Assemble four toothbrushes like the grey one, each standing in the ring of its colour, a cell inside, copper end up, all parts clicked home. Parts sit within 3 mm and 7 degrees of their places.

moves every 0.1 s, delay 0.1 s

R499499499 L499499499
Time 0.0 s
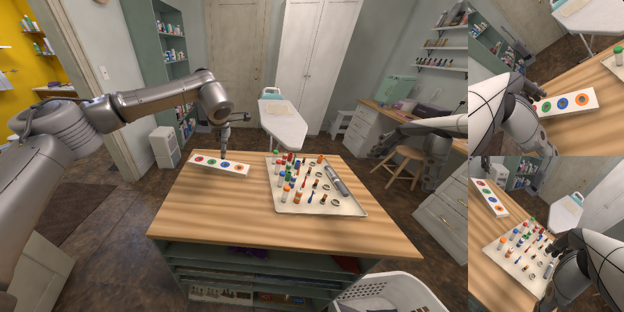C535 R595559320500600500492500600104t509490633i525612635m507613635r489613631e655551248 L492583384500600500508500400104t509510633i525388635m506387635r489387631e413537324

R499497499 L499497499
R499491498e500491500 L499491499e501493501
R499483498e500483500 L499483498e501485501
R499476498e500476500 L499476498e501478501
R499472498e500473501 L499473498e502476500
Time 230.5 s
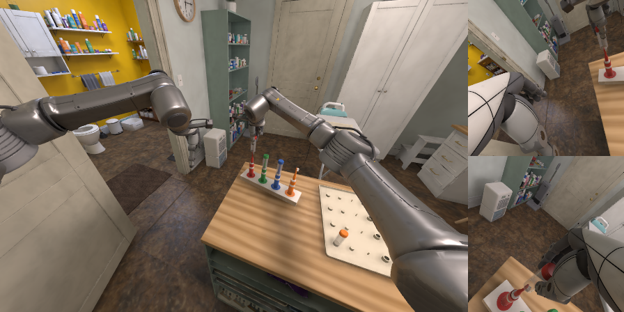C535 R528601428501600502531498595019t516532634i525567635m507567635r489547560e578560336 L466583372500600500508500400104t509510633i525388635m506387635r489387631e388536310

R500517498t500516495
R501523498t500516495
R501529498t500516495
R500530498t500516495
R500525499t500516495
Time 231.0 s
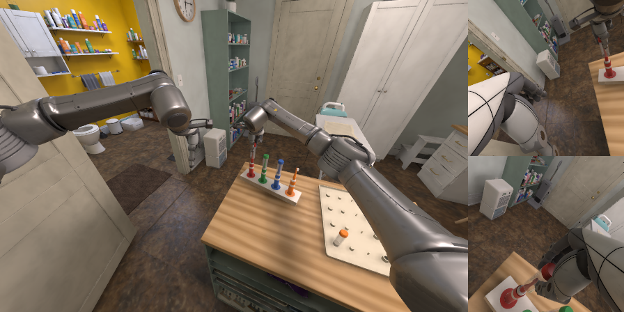C535 R528613428501600502531498595019t516532634i525567635m507567635r489547560e578565336 L466583372500600500508500400104t509510633i525388635m506387635r489387631e388536310

R500518499t500516496
R500510498t500516496
R501505498t500516496
R501501498t500517495m500492497
Rt500517495
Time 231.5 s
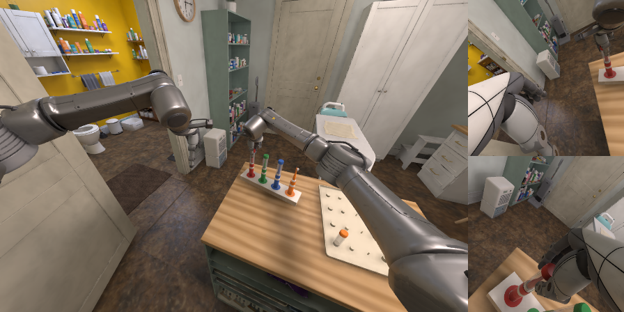C535 R528620428501600502531498595019t515532634i525566635m507567635r489547560e577569335 L466583372500600500508500400104t509510633i525388635m506387635r489387631e388536310

Rt500517495
Rt500517495
R500500498t501525491i499488496m499488495
R501502498t502531488i498485494m499485493
R501505498t502532487i498484494m499484492
R500508498t502531488
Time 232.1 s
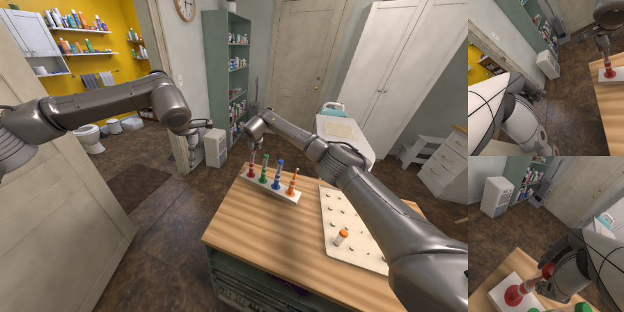C535 R528621428501600502530497595017t516533634i526566635m506566635r489547560e578570335 L466583372500600500508500400104t509510633i525388635m506387635r489387631e388536310

R500511498t502531488m500484493e494509500
R501512498t501531488e494511500
R501512499t502531488
R501512500t503532487
R501508499t503532487
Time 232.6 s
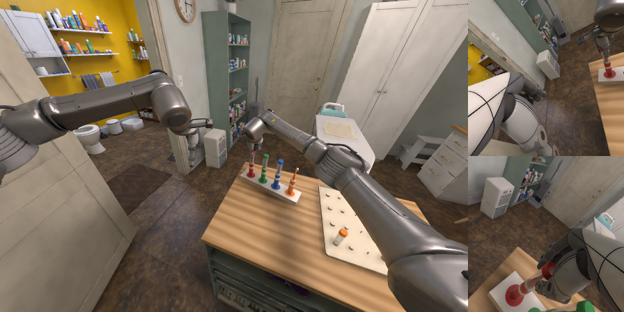C534 R528622429501600503531497595017t516533634i527565635m507566635r489547560e577571336 L466583372500600500508500400104t509510633i525388635m506387635r489387631e389536311

R501502498t503532488i496485495
R501497499t503532487
R501493499t503532487
R500492498t503532487
R500493497t503532487i497484494
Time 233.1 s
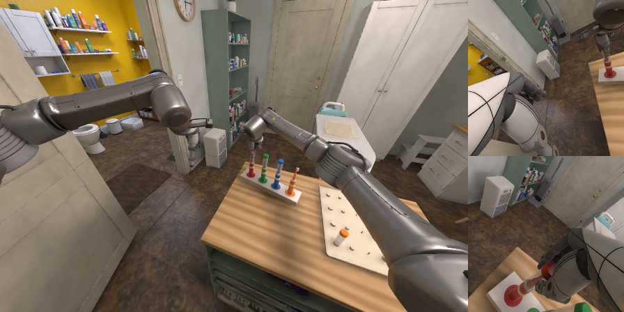C535 R528620428501600502531498595017t516533634i526566635m507567635r489547560e577570335 L466583372500600500508500400104t509510633i525388635m506387635r489387631e389536310

Rt503531487
Rt503531487
Rt503531487
Rt503531487
R500500499t501516495i498492497m499491496
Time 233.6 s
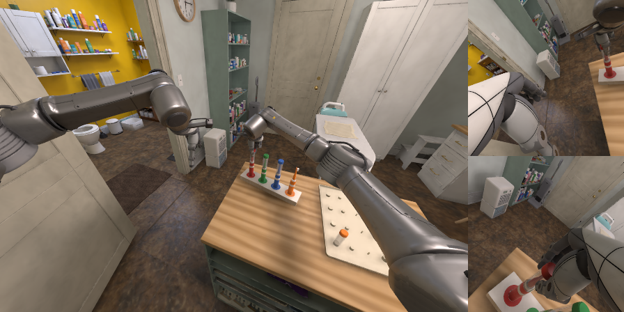C535 R528619428501600502531498595017t516533634i526566635m507567635r489547560e578570335 L466583372500600500508500400104t509510633i525388635m506387635r489387631e388536310

R500502498t500499500i500499500m500499500
R500503498i500501500m500501500
R500502498
Rt500501500i500501500m500501500
Rt500500499i500501500m500501500
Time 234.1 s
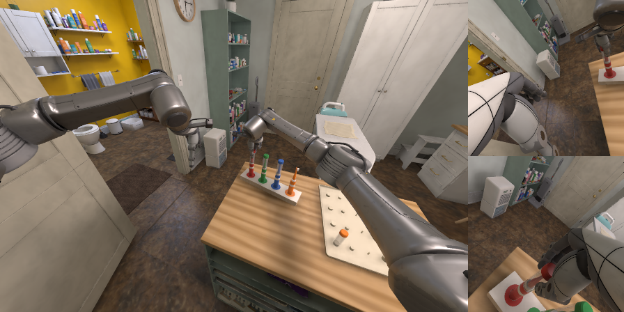C535 R528621428501600502530498595022t515530634i526568636m507569636r489547560e578570335 L466583372500600500508500400104t509510633i525388635m506387635r489387631e388536310

R501498499t499496500i500506500m500505500
R501497499t499493499i499510499m500510499r500498505
R500490498t499494500m500508499
R500479498t500497500i500504500m500504500r500499506
R501466497r500499506
R503455495r500499505
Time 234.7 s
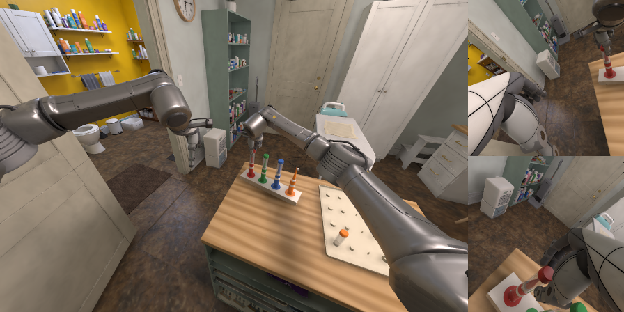C535 R528617428501600502531498595038t514524634i526578635m507578635r489545565e578568335 L466583372500600500508500400104t509510633i525388635m506387635r489387631e388536310

R509454487t500501500i500499500r500498504
R519461475r500499502e527488494
R528475465e538498489
R533492459
R535505457
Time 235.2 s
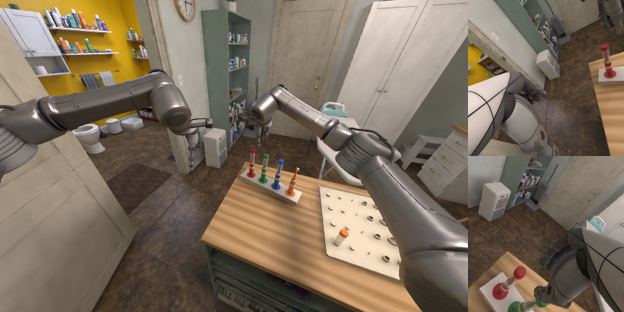C535 R535597419501600503531497595036t514525634i526577635m507577636r489543571e591560333 L466583372500600500508500400104t509510633i525388635m506387635r489387631e389536310

R534513457
R533516458498499500500
R532518458
R533519458e538511471
R533520458
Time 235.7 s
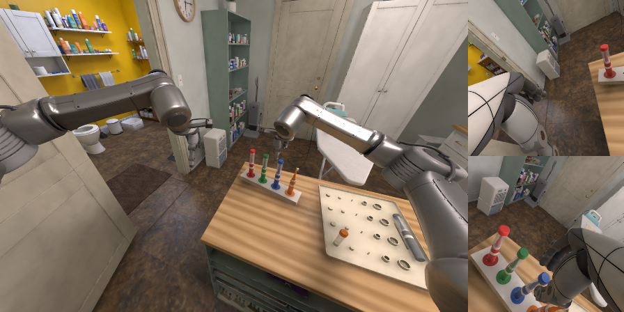C535 R554604394501600503530497595036t514525634i526577635m507577636r489543571e620564316 L466583372500600500508500400104t509510633i525388635m506387635r489387631e388536310

R533520458
R533519458
R532519457
R532519457
R532520458
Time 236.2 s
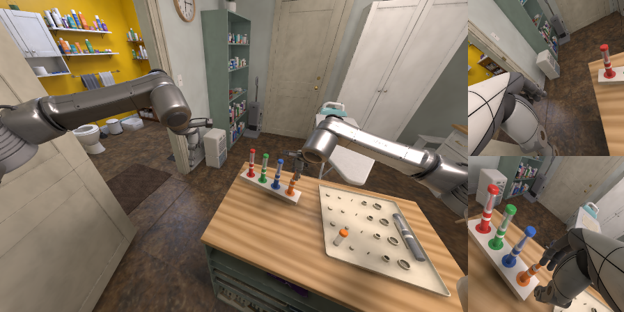C535 R570613375501600503530497595036t514525634i526577635m507577636r489543571e635564300 L466583372500600500508500400104t509510633i525388635m506387635r489387631e388536310

R532519458
R532519459
R532518459
R532518458
R532518458
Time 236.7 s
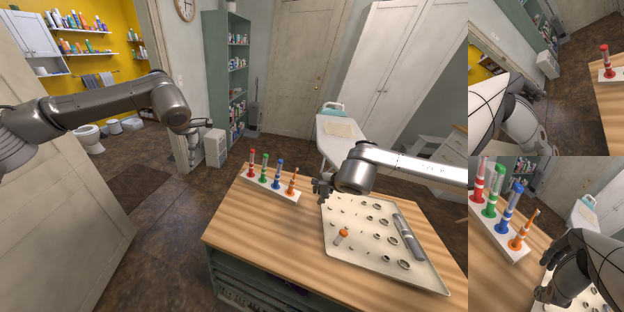C535 R587624353501600502530497595036t514525634i526577635m507577636r489543571e649555276 L466583372500600500508500400104t509510633i525388635m506387635r489387631e388536311

R530518460
R528517464
R522516471
R515517479
R509513487
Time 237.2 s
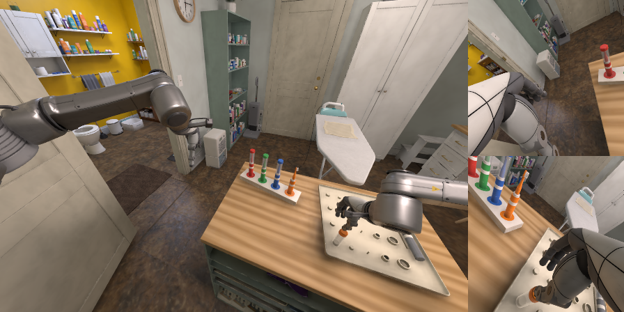C534 R604635333501600502530498596036t514525634i526577635m507577636r489543571e652539258 L466583373500600500508500400104t509510633i525388635m506387635r489387631e388536311

hold
R500500498
hold
hold
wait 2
R498499499
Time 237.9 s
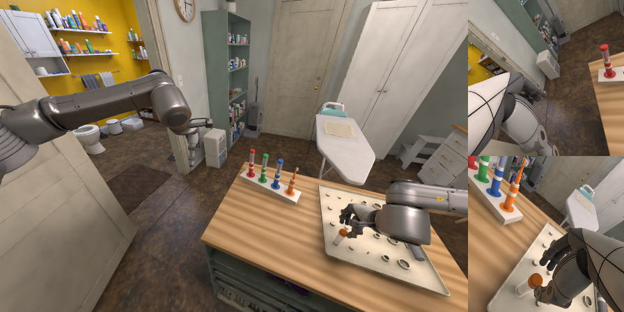C535 R605637331501600502530498595036t514525634i526577635m507577636r489543571e652539257 L466583372500600500508500400104t509510633i525388635m506387635r489387631e388536311

hold
hold
hold
R499513499
R499526499
R499529499
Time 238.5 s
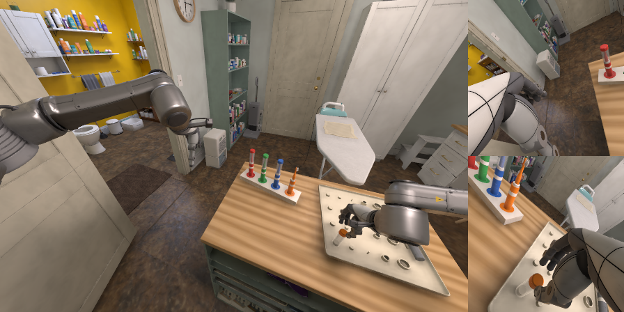C535 R605641331501600502529498596036t514525634i526577635m507577636r489543571e653544259 L466583373500600500508500400104t509510633i525388635m506387635r489387631e388536311

R499524499
R499513499
hold
R499499498
hold
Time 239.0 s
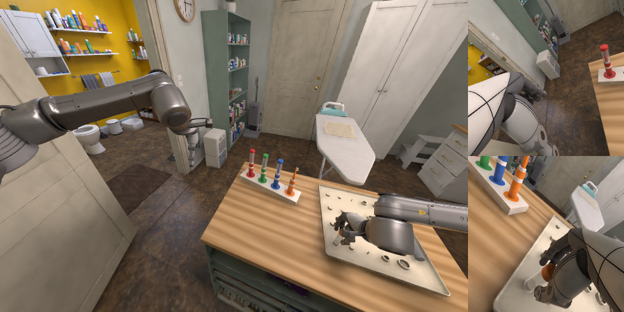C535 R605650331501600502530498595036t514525634i526577635m507577636r489543571e653550260 L466583372500600500508500400104t509510633i525388635m506387635r489387631e388536311

Ri500499500m500498500
Rt501504500i500495500m500494500
Rt501507501i500492500m500491500
Rt502510501i500489500m500489500
Rt502510500i500493500m500494499
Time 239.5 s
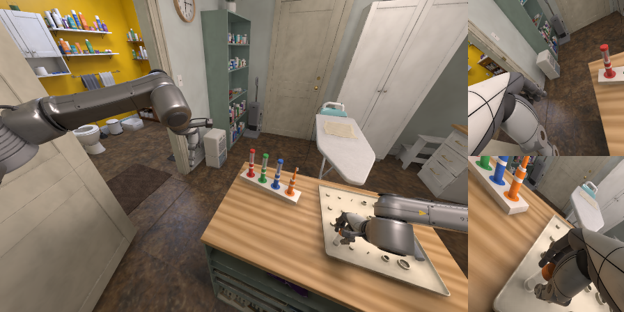C535 R605650331501600502530498595025t515529634i526571635m507570636r489543571e653550260 L466583372500600500508500400104t509510633i525388635m506387635r489387631e388536311

Rt500499500i500495500m500499500
Rt501505498i499498499m499496498
Rt501512496i498495498m499493497r500500498
Rt502518495i498494498m499491497r500500497
Rt501514497i499495499m500494498r500500497
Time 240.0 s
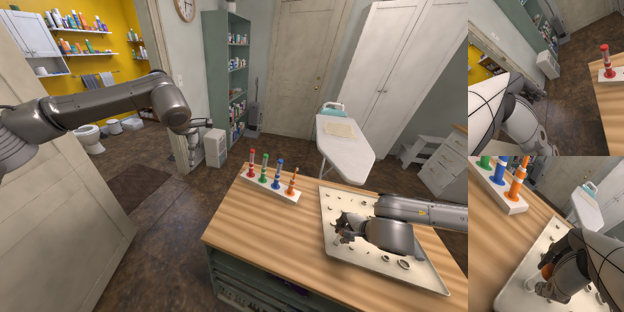C535 R605650331501600502530498595019t515531634i525567635m506567635r489543570e653550260 L466583372500600500508500400104t509510633i525388635m506387635r489387631e388536311

R499497499t501513497r500500497
R499490499t501512497i499494498m500493497r500500497
R499480500t501512497r500500497
R495471506t501512497r500501497
R491466515500499500500t500513496r500501497
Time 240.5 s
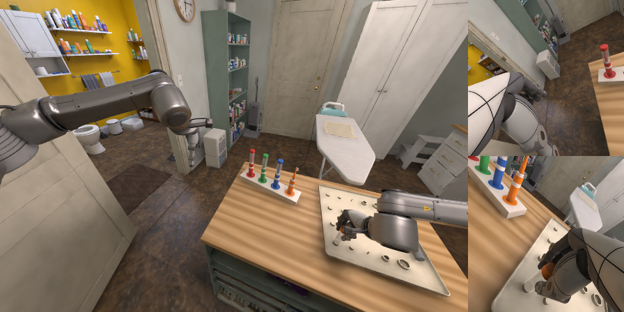C535 R604643332501600502530498595019t515532634i525567635m506567636r489544565e653545259 L466583372500600500508500400104t509510633i525388635m506387635r489387631e388536311

R486465525t500513496r500501497
R484467533t500514496r500501497
R482468537t500513496
R481469537500499500500t500514496i499494498r500501499
R480469537t500514496r500502499
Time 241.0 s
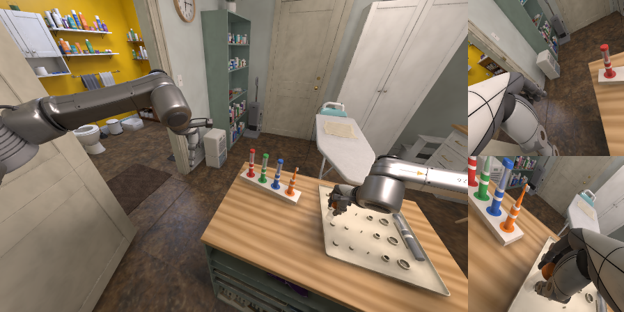C535 R597627347501600501529498596019t516532634i525567635m506567635r489545561e652547265 L466583373500600500508500400104t509510633i525388635m506387635r489387631e388536311

R480469537501499500500t500515496i499493498m500492497
R480468537t500515496
R480468537501499500500t500515496
R481469536t500515496
R481469536t500516496
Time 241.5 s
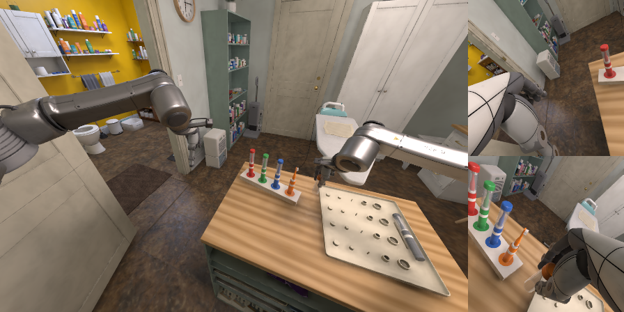C535 R587611368500600501527498596019t516532634i526567635m507567636r489547560e646555282 L466583372500600500508500400104t509510633i525388635m506387635r489387631e388536311

R481469537501499499500t500516496
R480470537t500517495i499492498m500491497
R481476535t500517494i499492497
R483483531501499500500t500517494
R488497521t500517495m499491496
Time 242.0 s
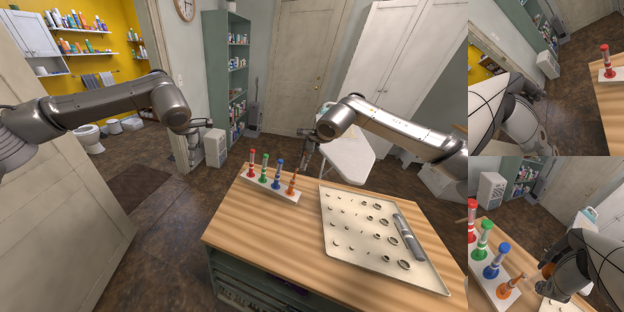C535 R578597388501600501526499597018t516532634i526566635m507567636r489547560e635557301 L466583372500600500508500400104t509510633i525388635m506387635r489387631e388536310

R494508511t500517495
R498508503t499517495
Rt499517495
Rt499517495
Rt499517495
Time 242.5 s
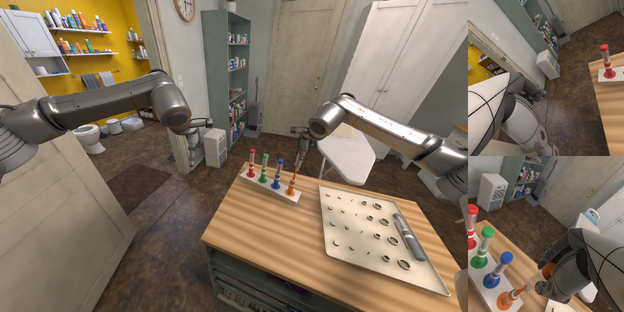C535 R575599393501600502525498597018t516532634i526566635m506567635r489547560e631559306 L466583372500600500508500400104t509510633i525388635m506387635r489387631e388536310

Rt499517495
R499500499t499517495
R500502498t499517495
R500505498t499517495
R499508498t499517495
R499514499t499517495
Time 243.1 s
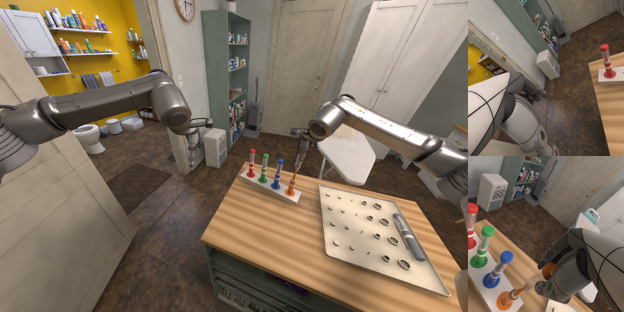C535 R576600393501600502525498597018t516532634i526566635m506567635r489547560e631560305 L466583372500600500508500400104t509510633i525388635m506387635r489387631e388536310

R499520499t499517495
R499527498t499517495
R499530498t499517495
R499528498t499517495
R499521499t498517495
